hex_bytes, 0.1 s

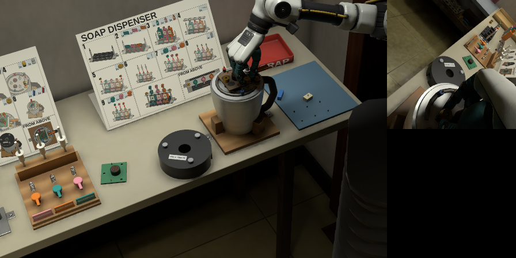R 60 1147 1364, 1 100 1, -79 1 -61, 8, tips 16 31 124, 16 63 124, 7 44 65, -10 42 58, -21 41 53. Base. Camera 2150, -5 70 71, 100 7 0

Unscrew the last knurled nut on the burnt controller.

800800800800800800FFF7FA84A7E97FE7BB7F680B8047D980180D7D67F780D7E0800800800
